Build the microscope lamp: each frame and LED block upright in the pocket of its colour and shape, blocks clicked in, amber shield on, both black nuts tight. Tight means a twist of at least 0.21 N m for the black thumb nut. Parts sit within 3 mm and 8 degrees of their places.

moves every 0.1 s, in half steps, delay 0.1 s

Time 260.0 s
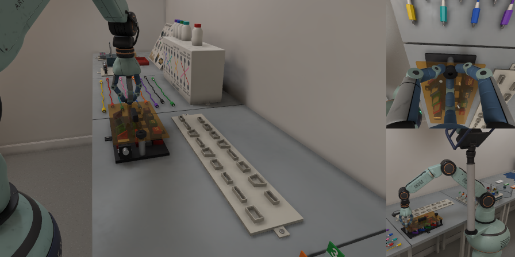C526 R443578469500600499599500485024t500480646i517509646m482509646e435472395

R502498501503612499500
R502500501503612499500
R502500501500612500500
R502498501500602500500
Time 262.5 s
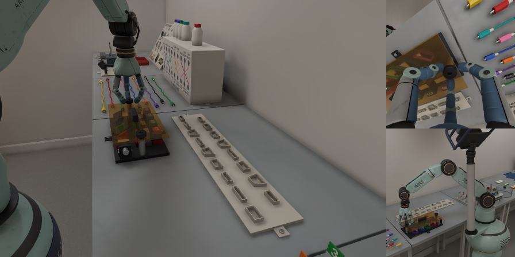C526 R444578469499600500555500584034t500475646i522513647m478513647e435472395

R500500500500382500500
R500500500500382500500
R500500500500380500500
R500500500500382500500
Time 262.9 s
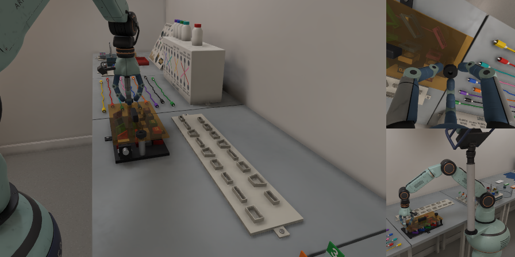C526 R444578469500600500480500598035t500475647i522513647m478513647e435472395

R500500500500380500500
R500500500500382500500
R500500500500382500500
R500500500500382500500
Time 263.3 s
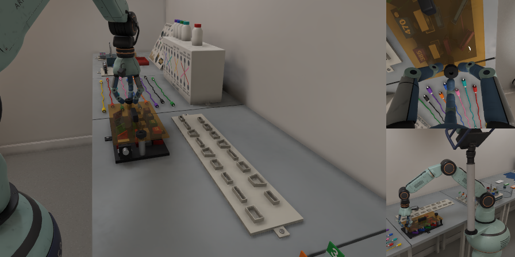C526 R444578469500600500407500536035t500475647i522513647m478513647e435472395

R500500500500380500500
R500500500500380500500
R500500500500380500500
R500500500500382500500
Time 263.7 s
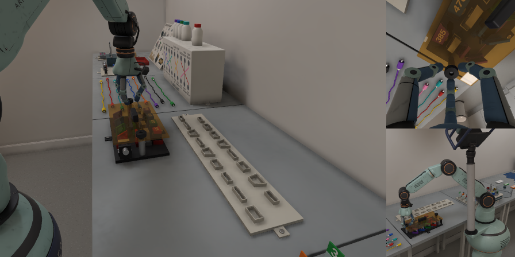C526 R444578469500600500413500450035t500475647i522513647m478513647e435472395

R500500500500390500500
R500500500500430500500
hold
hold
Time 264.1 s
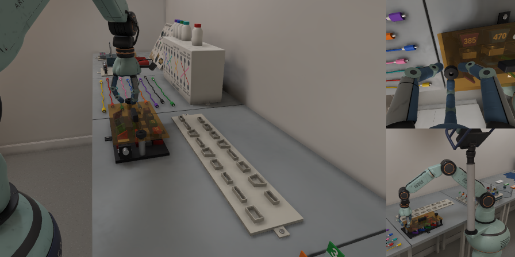C526 R444578469500600500470500405035t500475647i522513647m478513647e435472395

hold
Rt500506500i496498500m505497500
R500500500500504500500
R500500500500510500500t500506500i496498500m505497500
R500500500500522500500t500506500i495497500m501499499
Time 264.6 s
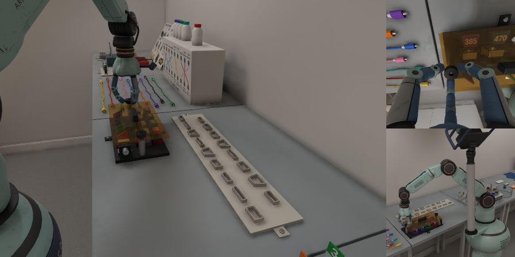C526 R444578469500600500471500404031t500477647i521512647m480512647e435472395

R500500500500556500500t500504498i496498498m505497497
R500502500500590500500t500508496i489495495m512492494
R500502500500606500500t500510495i486493493m515490493
R500500500500610500500t500511494i485493492m515490492
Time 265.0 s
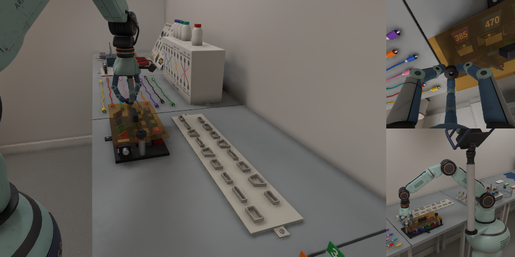C526 R444578469500600500435500424025t500481647i519510647m482511647e435472395

R500500500500612500500t500512494i483492491m516489492
R500500500500612500500t500514493i481492490m517488490
R499498502500612500500
R499498502500612500500m516488491
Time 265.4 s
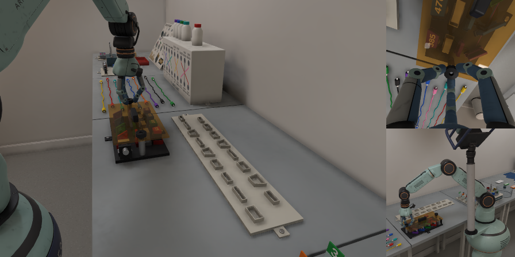C526 R444578469500600500400500496024t500482646i519509646m483511646e435472395

R499500502500610500500
R499498502500610500500
R499498502500610500500
R499500502500612500500
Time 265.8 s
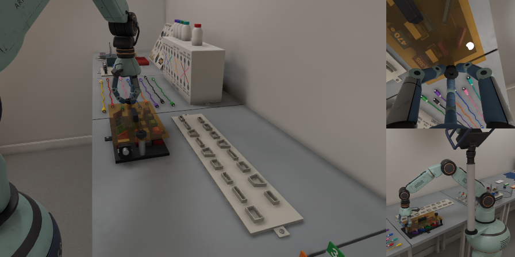C526 R444578469500600500430500571023t500481646i519509646m483510646e435472395

R499498502500610500500
R500498504500610500500
R500500504501612498500
R501498503501610498500
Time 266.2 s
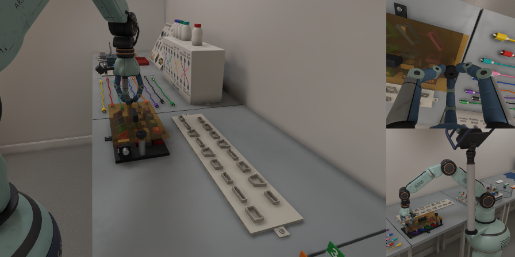C526 R443578469499600500496500600023t500481646i518509646m483510646e435472395

R501498503500612500500i482494491m516490491
R501500503500612500500
R501498503500610500500
R501498503501610498500
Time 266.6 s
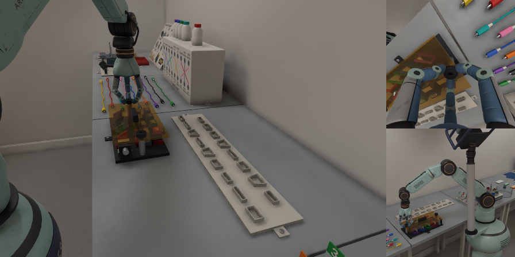C526 R443579469500600499571501570023t500481646i518509646m483509646e434472395

R504500502501610498500
R504498502501610498500
R502498501500612500500
R502500501502610501500
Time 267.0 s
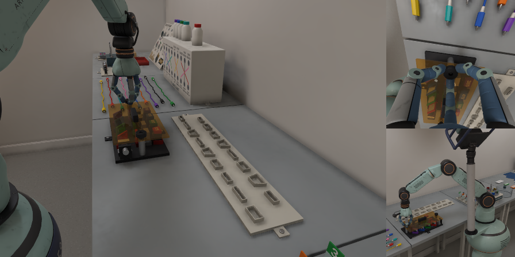C526 R443579469500600499599500485024t500481646i517510646m482509646e434472395

R502498501501610498500
R502498501501610498500
R502500501500610500500
R502498501500602500500
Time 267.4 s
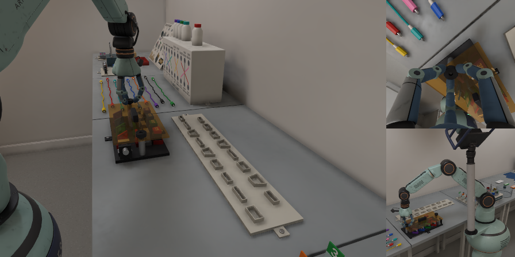C526 R443579469500600500555500417024t500481646i517510646m482510647e435472395

R500498500500566500500
hold
Rt500512495i486493493m516491492
Rt500510496i488494495m513492494
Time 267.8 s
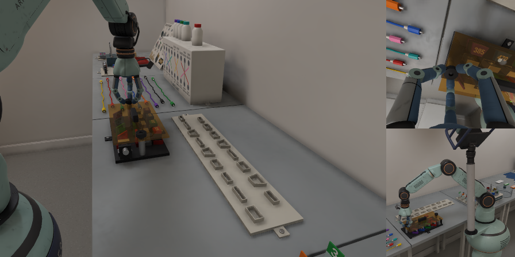C526 R443579469499600500509500400024t500482646i517510646m482510647e435472395

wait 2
Rt500505498i494497497m507496497
R500500500500496500500t500500499i499500500m501500500
R500500500500488500500t500498500i502501500m498501500
R500500500500474500500t500496500i503502500m497502500
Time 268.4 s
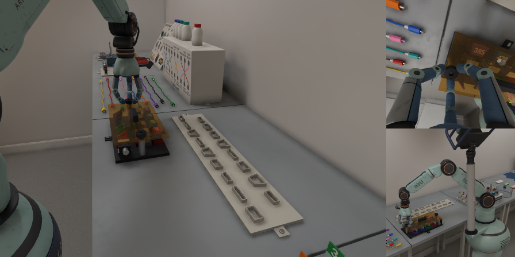C526 R443579469499600500511500401026t500480646i519511647m481511647e435472395

R500500500500440500500t500496500i503502500m497502500
R500500500500406500500
R501500498500390500500t500498500i501500500m499501500
R501500498500386500500
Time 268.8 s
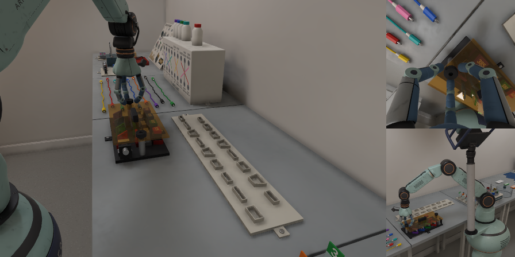C526 R443578469500600500559500420034t500476646i521513647m478512647e435472395

R500500500500384500500t500499500
R500500500500384500500
R500500500500388500500t500499500
R500500500500388500500
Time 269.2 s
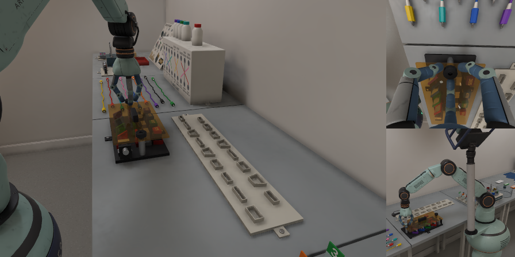C526 R443578469500600500600500493034t500475647i522513647m478513647e435472395

R500500500499386502500
R500500500499386502500
R502500501500388500500
R500500500500386500500
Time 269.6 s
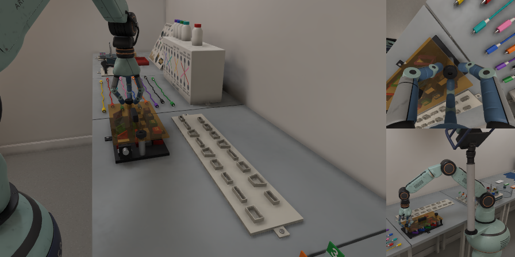C526 R443579469500600500571500571035t500475647i522513647m478513647e435472395

R500500500500384500500
R500500500500386500500
R500500500500388500500
R500500500499388502500
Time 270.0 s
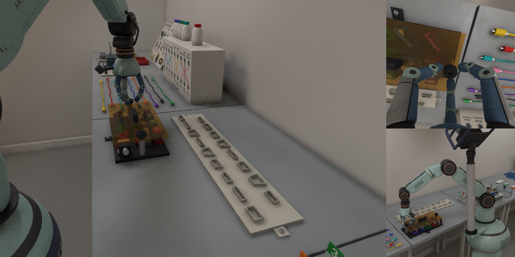C526 R443578469500600500503500600035t500475647i522513647m478513647e435472395

R500500500499386502500
R500500500500386500500
R500500500500384500500
R500500500500386500500
